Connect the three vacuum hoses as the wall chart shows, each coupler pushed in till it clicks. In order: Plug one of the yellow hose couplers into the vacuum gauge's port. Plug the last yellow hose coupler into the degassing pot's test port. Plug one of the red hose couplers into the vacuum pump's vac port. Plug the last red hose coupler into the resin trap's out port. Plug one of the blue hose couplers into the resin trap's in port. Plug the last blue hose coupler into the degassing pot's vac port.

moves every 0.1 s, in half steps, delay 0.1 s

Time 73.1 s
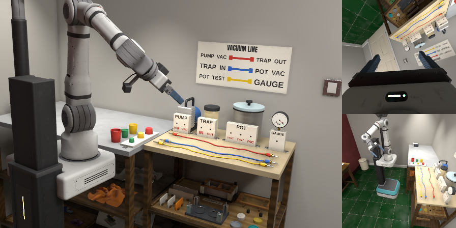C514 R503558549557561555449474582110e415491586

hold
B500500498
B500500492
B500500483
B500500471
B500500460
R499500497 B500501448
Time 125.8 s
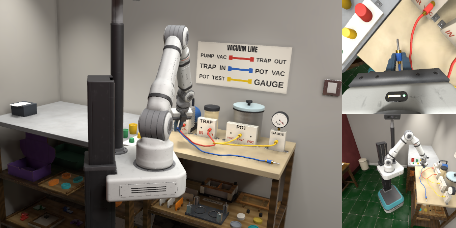C514 R516639712491593537597500524016e505512633

R541504505499558497500
R538504508498554499500
R539506510500552500500
R545506513501552498500
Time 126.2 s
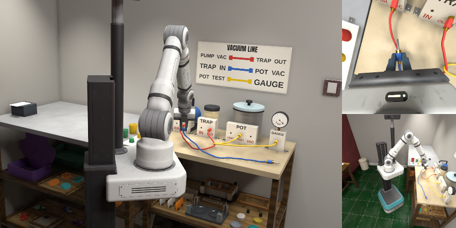C514 R524640714506592538599500486016e505513635

R547508516499550497500
R558512536498538499500
R572518555500524500500
R564518558500512500500
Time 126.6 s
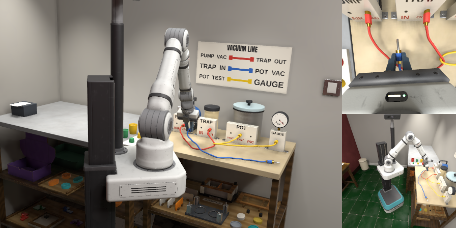C514 R534642719516593534591500458016e509519641

R542512544
R517504527
R506502511
R503500503
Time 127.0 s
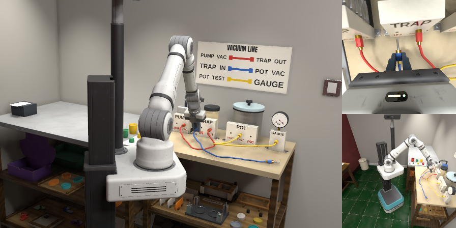C514 R541644727518593534589500455016e511524645

hold
hold
hold
R502500505502502501500
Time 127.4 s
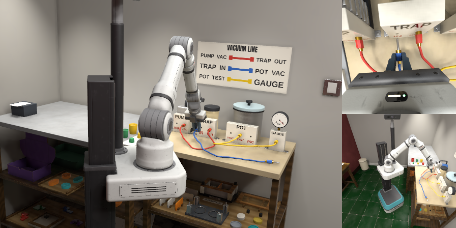C514 R542644728518593534589500455016e512524645

R506500511
R510500517
R511500520500502500500
R513498525
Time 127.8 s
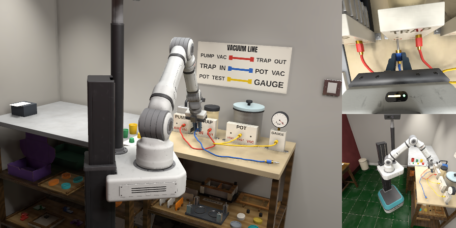C514 R543644731518592534589500454016e512526646

R516498529
R517498531
R520500535
R522500540
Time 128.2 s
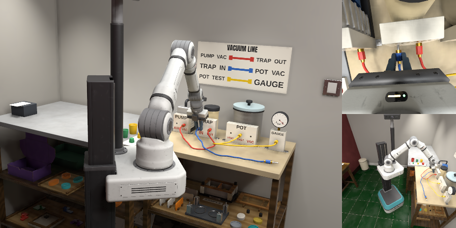C514 R545644735517593533588500453016e514529649

R526500546
R526500546
R518498534
R511498520
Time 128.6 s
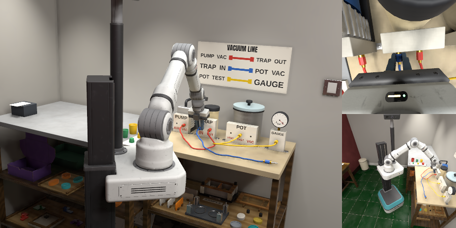C514 R547645738516594531589500454016e515532651

R505498509
R502498501
R498498495
hold
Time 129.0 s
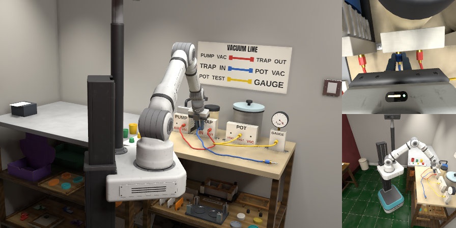C514 R547645738517593533589500454016e514531649

hold
R499498497500500500500
hold
hold
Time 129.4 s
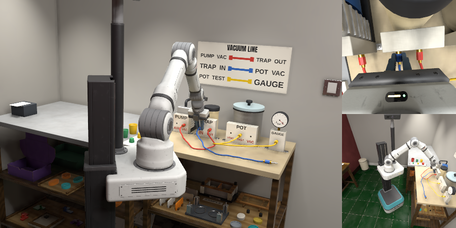C514 R547645738517593534589500454016e514531649

hold
R500498500
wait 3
R500498500500500500512
hold
hold
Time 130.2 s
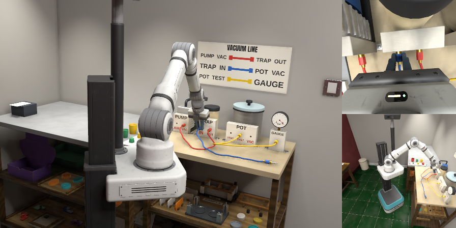C514 R547644738517593534589500454022e514531649

hold
hold
R497492492
R495476481501500498500
R506458457
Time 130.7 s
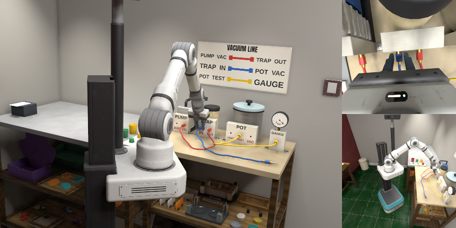C514 R547644737517593534589500454028e514528648

R524448434500500500505
R546452415500504500500
R564462403500510500507
R572474400500522500500
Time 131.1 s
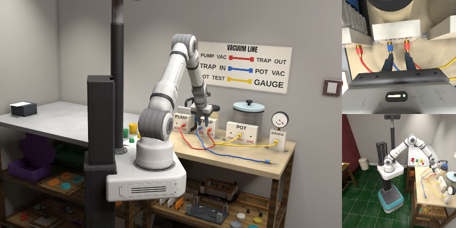C514 R553634723519592534588500452035e516518636

R577484403500536500500
R577492407500548500500
R578496412498556499500
R577498413498562499500
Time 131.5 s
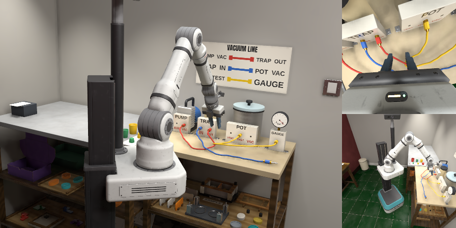C514 R568631704526592529572501431035e520513627

R576500415498564499500
R573502416500562500500
R573502416500562500500
R573504416498562499500
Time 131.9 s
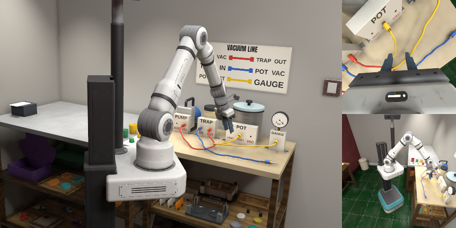C514 R584631687535592515537501407035e525512623

R573506416498562499500
R573510416500562500500
R572514414500560500500
R575520413498552499500
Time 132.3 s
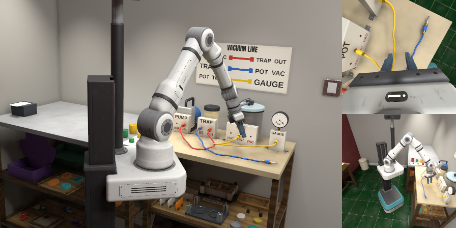C514 R599633670537593499494501400035e533514620

R578528412498540499500
R573540416500526500500
R565554426
R546556448499504497500
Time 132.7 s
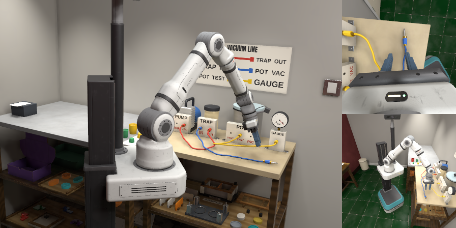C514 R614640653535593489469500405035e544520617

R525548472
R510530491
R503514497
hold
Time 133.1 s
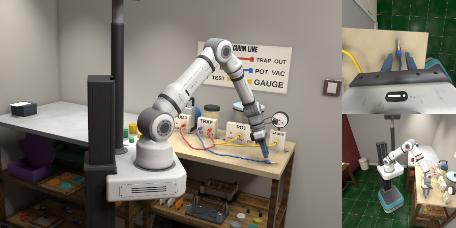C514 R619648647536592488468500405035e548524617

R498500499
hold
hold
hold
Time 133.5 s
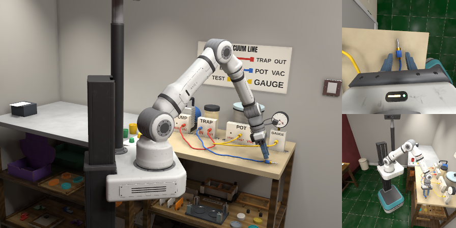C514 R619649647536592488468500405035e548524617

R504514500500498500500
R507528499
R507538499500498500500
R507534499
R503522499
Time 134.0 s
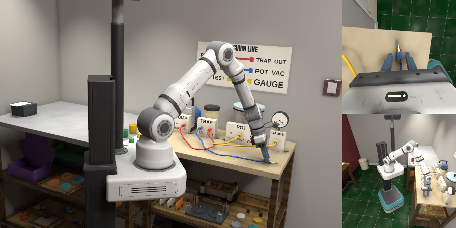C514 R621654647536592489470500405035e552528619

hold
hold
R500500500500500500465
R500500500
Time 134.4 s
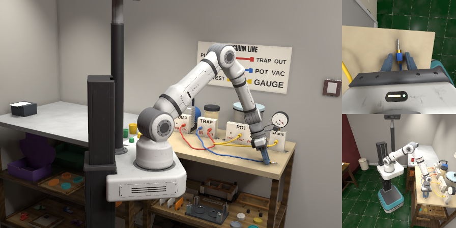C514 R621656647536592489470500405035e552529619

hold
hold
hold
hold
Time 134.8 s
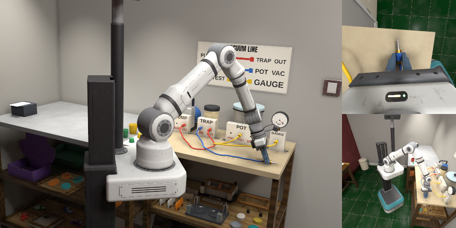C514 R621656647536592489470500405016e552529619

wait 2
R500482500
R497464503500496500500
R492440509500484500500
R485430520500470500500
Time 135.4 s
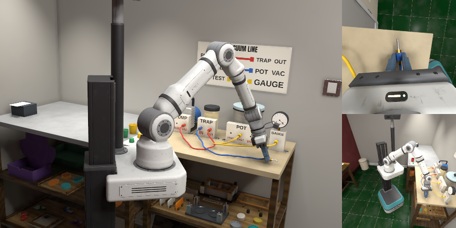C514 R620650648537592490474500403016e549525617

R484436528500456500500
R479452532499446502500
R477468538499440502500
R475478543501438503500
